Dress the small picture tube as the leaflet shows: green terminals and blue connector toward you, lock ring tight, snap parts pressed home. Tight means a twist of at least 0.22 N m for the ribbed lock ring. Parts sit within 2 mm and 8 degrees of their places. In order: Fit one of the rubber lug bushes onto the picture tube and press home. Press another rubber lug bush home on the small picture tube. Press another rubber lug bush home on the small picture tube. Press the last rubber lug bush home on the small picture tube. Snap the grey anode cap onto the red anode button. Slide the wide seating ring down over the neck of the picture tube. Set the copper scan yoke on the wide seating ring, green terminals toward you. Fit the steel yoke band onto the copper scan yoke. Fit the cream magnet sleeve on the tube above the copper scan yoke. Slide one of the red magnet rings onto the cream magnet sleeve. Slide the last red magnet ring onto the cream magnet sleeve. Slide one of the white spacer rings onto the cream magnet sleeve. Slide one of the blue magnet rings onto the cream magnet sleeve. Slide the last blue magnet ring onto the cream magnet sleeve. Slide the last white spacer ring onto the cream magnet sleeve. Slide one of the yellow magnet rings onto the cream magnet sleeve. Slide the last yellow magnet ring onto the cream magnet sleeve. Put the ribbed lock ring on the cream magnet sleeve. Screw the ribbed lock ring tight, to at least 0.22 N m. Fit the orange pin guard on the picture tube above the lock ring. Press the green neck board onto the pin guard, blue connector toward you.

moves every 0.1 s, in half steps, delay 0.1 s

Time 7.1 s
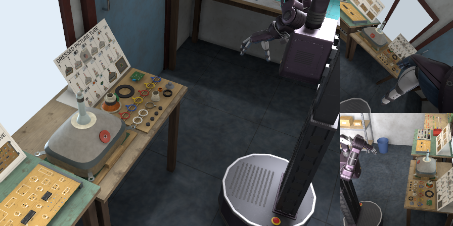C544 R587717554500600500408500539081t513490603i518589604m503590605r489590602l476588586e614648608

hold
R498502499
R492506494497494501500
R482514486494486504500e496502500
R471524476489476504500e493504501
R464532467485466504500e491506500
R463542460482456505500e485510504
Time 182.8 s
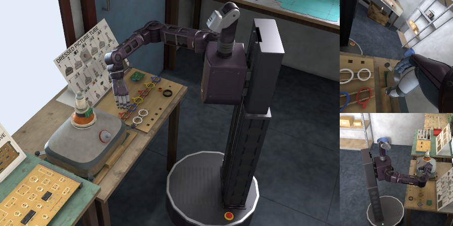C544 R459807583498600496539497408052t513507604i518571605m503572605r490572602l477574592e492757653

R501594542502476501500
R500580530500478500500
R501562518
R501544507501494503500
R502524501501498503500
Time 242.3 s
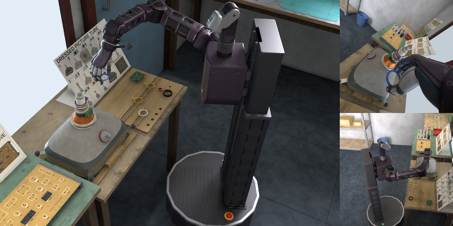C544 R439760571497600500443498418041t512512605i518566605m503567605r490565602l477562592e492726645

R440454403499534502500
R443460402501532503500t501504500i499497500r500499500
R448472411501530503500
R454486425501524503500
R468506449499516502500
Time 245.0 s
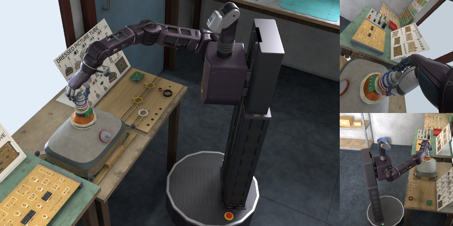C544 R421764542496600501418497443041t512512604i517566606m504567606r490563602l477562592e485728606

R503520499
R501512498
Rt501504499i501497499m500498499r500499500
hold
hold
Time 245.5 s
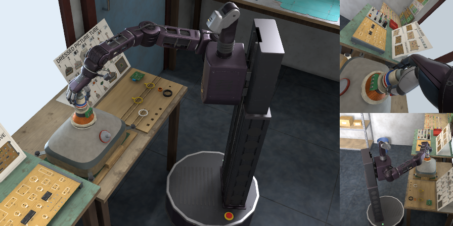C544 R421768542496600501418497443041t512512604i518565605m504567605r490563602l477562592e485730606

Rt500502500i500499500m500499500
Rt499500500i499500500m500500501r500501500
R502498501t499498500i499503500m500503500r500503500l500502500
Rt500496500i499505500m500505500r500505500l500505500
Rt500495500i500505500m500505500r500506500l500505500
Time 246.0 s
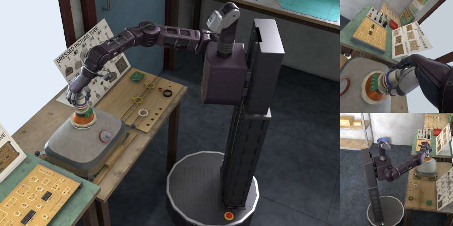C544 R421768542496600501418497442043t512511604i517566605m504567606r490563602l477563592e485730606

Rt500496500m500503500r500507500l500508500
Rt500498500l500507500
hold
hold
hold
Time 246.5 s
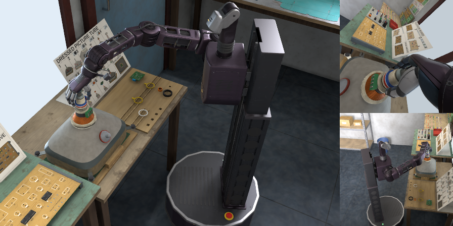C544 R421768542496600501418497443052t512507604i517571605m504572605r490572602l477573592e485730606

hold
Rl500501499
R503490499
R503478499
R503458499
R503440499
R512428508502496501500l500499500
R529428524502486501500
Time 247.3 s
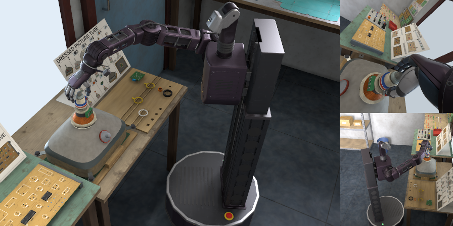C544 R421759542496600501418497442052t512506604i517571605m504572605r490572602l477574591e486726605

R550448544500476500500
R569484566500466500500
R579522574501460498500
R581546573501458498500
R577560567501458498500
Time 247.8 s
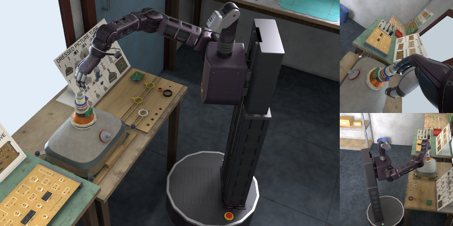C544 R434754555495600500434497425052t512506604i517571605m504572605r490572602l477573591e487725630

R576568565501456498500
R573574563501456498500
R571580562501456498500e525558588
R568582559501458498500e526558575
R564586557501456498500e530560570
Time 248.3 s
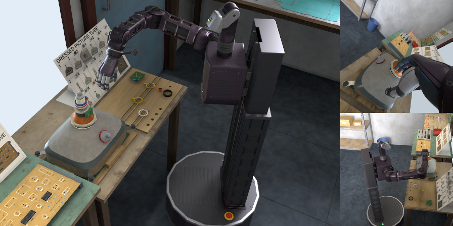C544 R450768569495600499461497408052t512506604i517571605m504572605r490572602l477573591e491735648

R563588554501456498500
R562590554501456498500
R559592550501458498500
R557594549501458498500
R552596545500458500500
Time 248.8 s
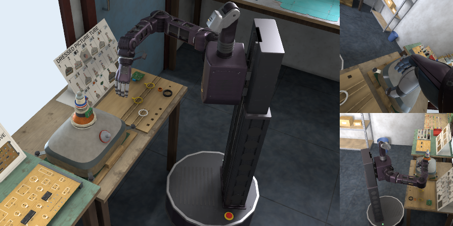C544 R464789582496600498495498400052t512506604i517571605m504572605r490572602l477573591e498750663

R551596542500458500500e530550526
R548600541500458500500e528548521
R544600539501458498500e522542514
R537594534503460499500e515544505
R531584525502466501500e512542499
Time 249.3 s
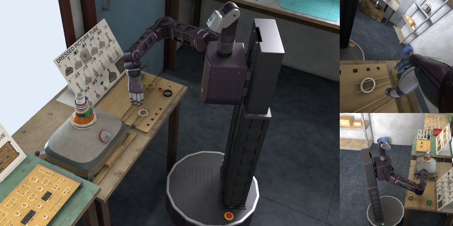C544 R476815594497600496532497405052t512506604i517571605m504572605r490572602l477573591e506764669

R521568516502476501500e508534497
R513552510500486500500e504524495
R507536505
hold
R501504498
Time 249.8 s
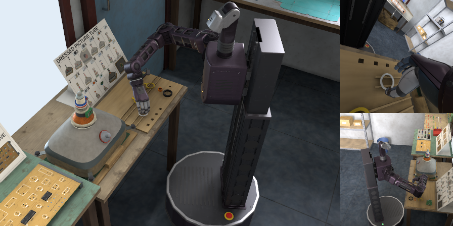C544 R480828597498600496546497411052t512506604i517571605m504572605r490572602l477573591e507770669

hold
hold
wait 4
R500512496
R500524496500498500500
R502530496
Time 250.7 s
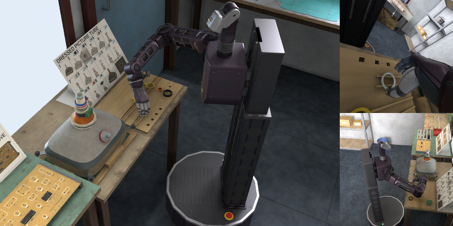C544 R480830597498600496546498411052t512506604i517571605m504572605r490572602l477573591e507770668

R501524498
R501518498
R501512498
hold
hold
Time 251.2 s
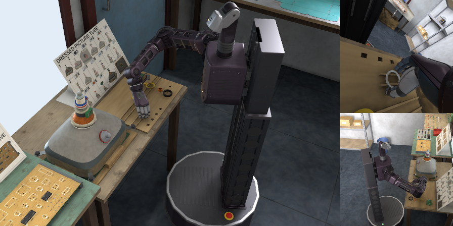C544 R480835597498600496547497412052t512506604i517571605m504572605r490572602l477573591e507773667

hold
Rt500506500i500494500m500495500r500495500l500493500
R500500500
Rt500506500m500495500r500500499l500494500
Rt500505500i500495500m500495500r500501500l500494500
Rt500499500i501500500m500495500l500494500
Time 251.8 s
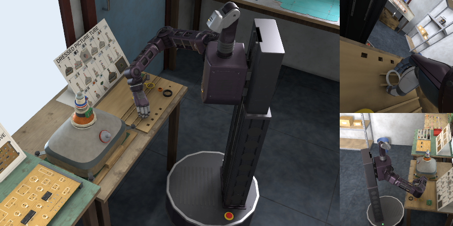C544 R480835597498600496547498412043t512511604i517566605m504567605r490572602l477566591e507773667

R500498500t500501500m500499500l500497500
Rt501505500i500498500
hold
Rm500498499
Rt500504500i500497500m500497499
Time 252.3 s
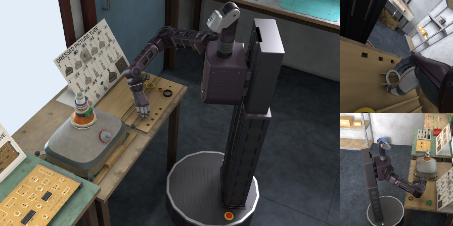C544 R480835597498600496547498412042t513512604i518566605m504567606r490573602l477562591e507773667

hold
hold
R501496498
R501492498
R501484498
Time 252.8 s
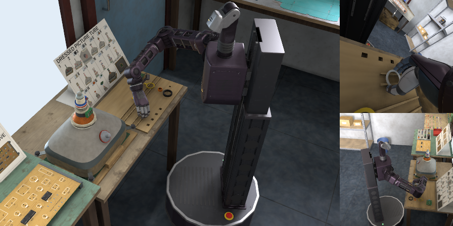C544 R480835597498600496547498412041t512512605i518566605m504566605r490572602l477562591e507773667

R501476498
R500464496502504501500
R495452491502508501500
R488436484500518500500
R477424477500526500500e489460504
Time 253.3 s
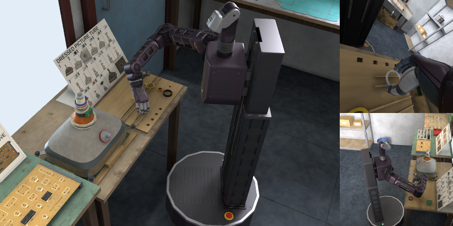C544 R479827596497600497544498410041t512512605i518566605m504566605r490572602l477562591e507770668

R466412468500534500500e482454496
R461408461500538500500e478452490
R455404454498542499500e474450484
R453404453498542499500e472450479
R452408450500542500500
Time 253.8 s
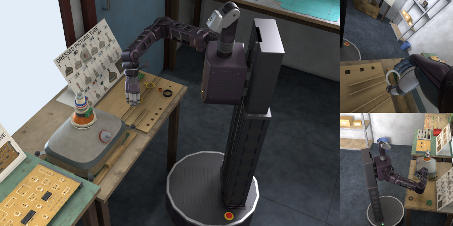C544 R469804587497600497512498401041t512512605i518566605m504566605r490572602l477562591e501757666

R450410449500542500500
R447412448500542500500
R445412447500542500500
R446414445500540500500
R444414444499542502500
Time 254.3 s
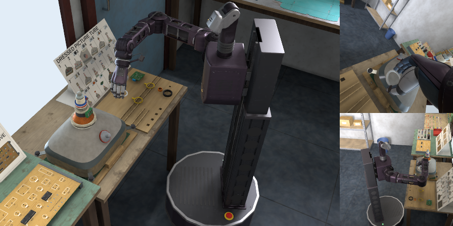C544 R458785576497600499481498402041t512512605i518566605m504566605r490572602l477562591e495748658

R443416442499542502500e475436438
R441418441499542502500e476436430
R441422441499540502500e478440422
R439426440499540502500e484442418
R436428437499542502500t499505499m500499500e488446409
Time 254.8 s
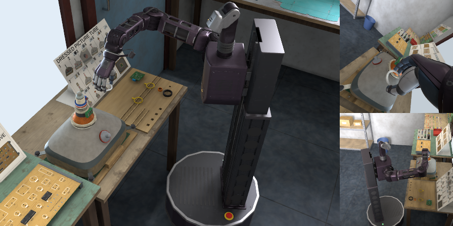C544 R443766563497600500450498413041t512512605i518566605m504566605r490572602l477562591e489734643

R434430436500542500500
R435438434502542501500
R435446434501540503500
R440464438501534503500
R447484448499528502500
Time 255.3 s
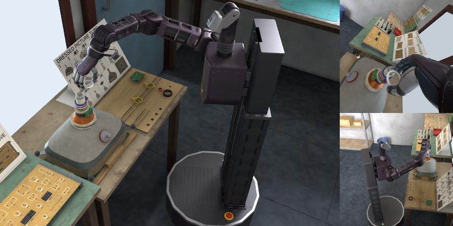C544 R427750548497600501424498435041t511512604i518566605m504567605r490572602l477562591e487723617

R462508463499518502500
R478522480501510503500
R492520494
R498510499
hold
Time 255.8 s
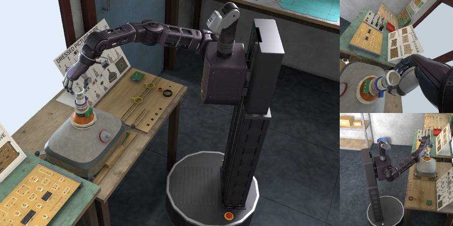C544 R420752542497600501417498444041t511512604i518566605m504567605r490572602l477562591e488724600

hold
Rt501504500
hold
hold
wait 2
R505514502496500500500
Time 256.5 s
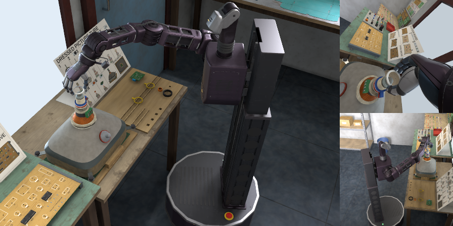C544 R420753542496600502417498444041t512512604i518566605m504567605r490572602l477562591e488725600

R505528502492500499500
R505538502
R503536499
R503532497
R503528499
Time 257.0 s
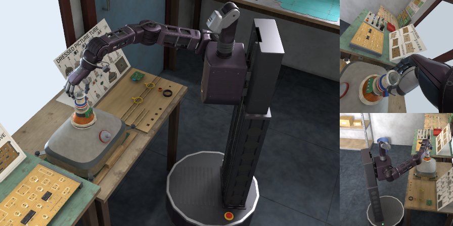C544 R421760542497600498417496444041t512512604i518566605m504567605r490572602l477562591e486728605

R502530501
R502534501e495510507
R503530499
R503516499
R503506499
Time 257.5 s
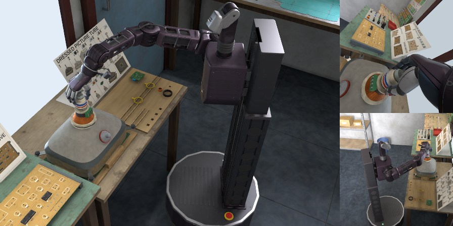C544 R421767542497600498417496444041t512512604i518566605m504567605r490572602l477562591e485731607

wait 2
Rt500502500i500499500m500499500
Rt499500500i500500501m500500501
Rt500498500i500502500m500502500r500502500l500502500
Rt500496500i500504500m500505500r500505500l500505500
Rt500495500i500505499r500503500l500505500
Rr500499500l500508500
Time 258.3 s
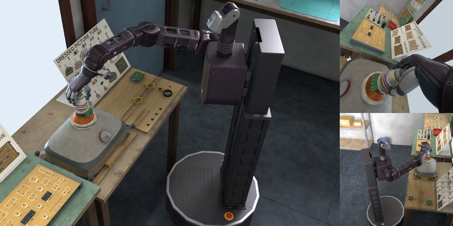C544 R421767542497600498417496444047t512510604i518569606m504570606r490575603l477565591e485731607

Rt501498500r500496500l500507500
hold
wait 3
R503498499
R503490499
R503478499
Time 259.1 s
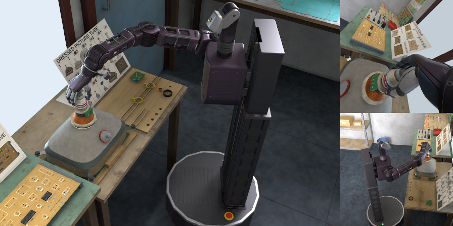C544 R421767542497600498417496444052t513507604i518572605m504572606r490572603l477573591e485731607

R503460499
R503442497
R509432509500496500500
R524428530500488500500
R539450559500476500500
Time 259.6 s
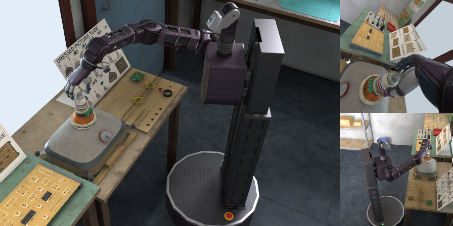C544 R422756543497600498418496443052t513507604i518572605m504572606r490572603l477573591e486725608

R555480579500466500500e501490616
R561516590503460499500e507508632
R562536591503460499500e511528628
R563550589501458498500e514544620
R561556584501458498500
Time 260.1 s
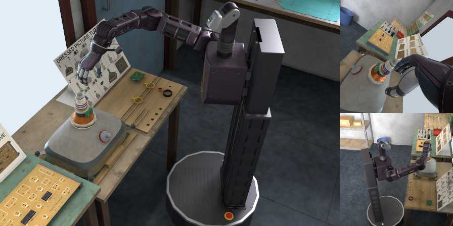C544 R433754560497600498435496424052t513507604i518572605m504572606r490572603l477573591e487726631

R558562581501458498500
R558568581503456499500
R555570577502458501500
R554574575500458500500
R553578572501458498500
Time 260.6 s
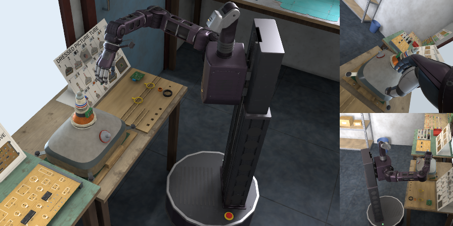C544 R446768580497600498464497407052t513507604i518572605m504572606r490572603l477573591e493739654

R552580571501456498500
R550582570503456499500e539546550
R549584568502458501500
R546586564500460500500
R545588562500458500500
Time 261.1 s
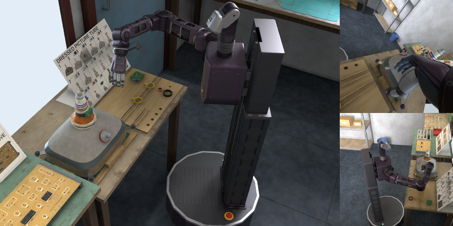C544 R459789599497600497502497400052t513507604i518572605m504572606r490572603l477573591e505754670

R543588561501458498500
R542590558502458501500
R539594555502458501500e524528515
R535594549502460501500e516516509
R530588542502464501500e507510503
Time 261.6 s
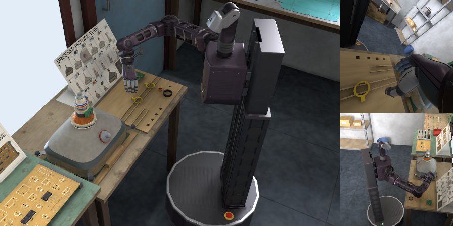C544 R469811613498600496535497407052t513507604i518572605m504572606r490572603l477573591e511762675

R525578533500468500500e501510498
R518564523500476500500e496514494
R511550514502486501500e498514495
R507534505502494501500
R502516501
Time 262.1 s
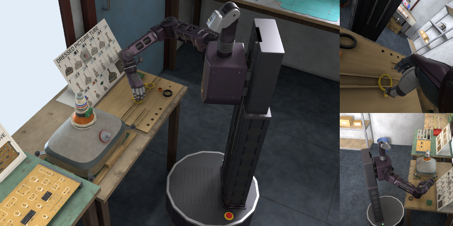C544 R473827619499600496553497415052t513507604i518572605m504572606r490572603l477573591e511765674

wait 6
R501498498
hold
hold
R499512497
R500524496
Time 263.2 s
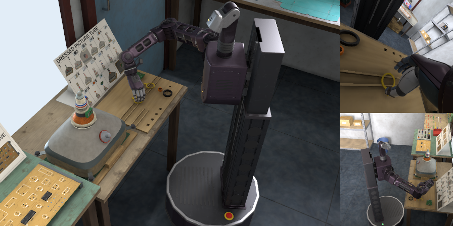C544 R473829620499600496554498416052t513507604i518572605m504572606r490572603l477573591e511766674

R502530496
R501524498
R503516499
R501510498
hold
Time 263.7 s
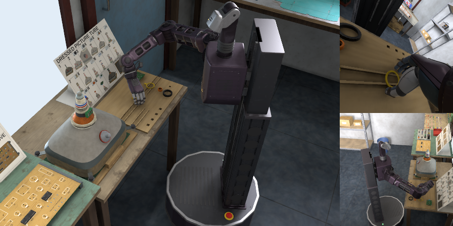C544 R473835619499600496554498416052t513507604i518572605m504572606r490572603l477573591e510769672

R501502498
hold
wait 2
Rt500506500i499495500m500495500r500495500l500494500
hold
Ri500495500m500495500l500494500
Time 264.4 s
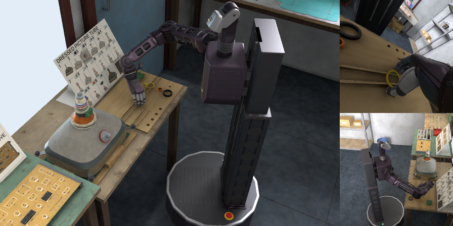C544 R473835619499600496554498416048t513509604i518570605m504570606r490570603l477570592e510769672

R503500499t500504500i500495500m500495500l500494500
Rt500499500i500495500m500494500r500500499l500494500
Ri500495500m500500499l500494500
Rt500505500i500499500m500500499r500499500l500499500
hold
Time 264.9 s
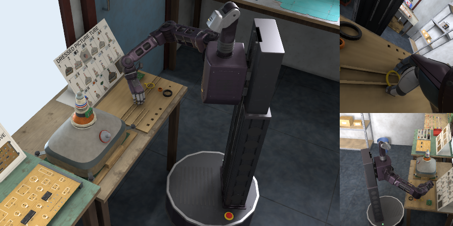C544 R473835619498600496554498416042t513509604i518564605m504565605r490569602l477561592e511769672

Rt500507500i500501500m500499500l500501500
Ri500499500m500498500
Ri500498500m500497500
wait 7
R500496500
R500492500
R501482498
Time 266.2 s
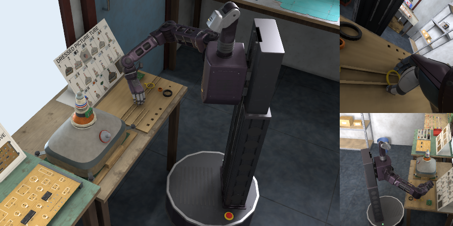C544 R473835620499600496554498416041t513512605i518566605m503566605r490568602l477562592e511769672

R500474496
R499462493499502502500
R494450489500508500500
R486434476500518500500
R478420466500528500500e492464503
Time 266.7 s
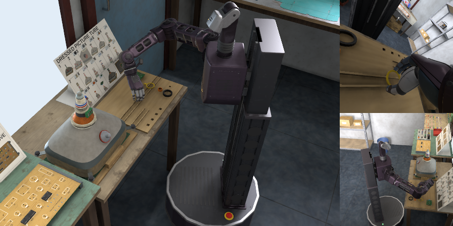C544 R472827618498600496551498414041t513512605i518566605m503566605r490568602l477562592e511766674

R471410452500536500500e486458498
R464402443500540500500e483452495
R461402435500542500500
R458404433500542500500
R455406430500542500500
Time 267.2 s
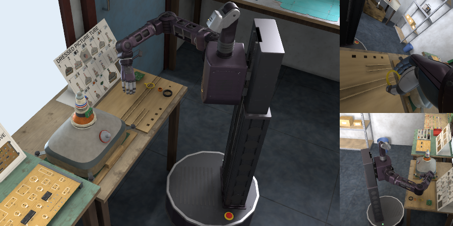C544 R464805606497600497523498403041t513512605i518566605m503566605r490568602l477562592e508756673

R455410430500542500500
R454412427497544501500
R453412424497544501500e465444456
R451416423500542500500e464436447
R452416422500542500500
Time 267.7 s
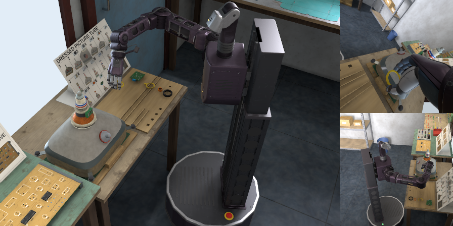C544 R453784589496600498488497401041t513512605i518566605m503566605r490568602l477562592e499745664

R450420421500542500500
R450420421499544502500
R449424418499544502500
R448426416499542502500
R446430415500542500500
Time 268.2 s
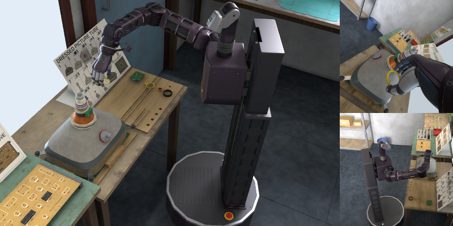C544 R440765571496600499454498411041t513512605i518566605m503566605r490568602l476562592e491730647

R445434412500542500500e488446385
R443440411499544502500
R443448411501542503500
R447464417501536503500
R454484427501530503500
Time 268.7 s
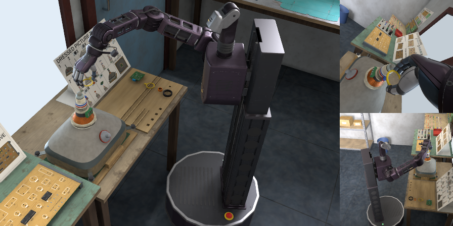C544 R425750548497600501425498434041t513512605i518566605m503566605r490568602l476562592e488719612

R470508449499520502500
R482522472
R493520490501504503500
hold
R503502499
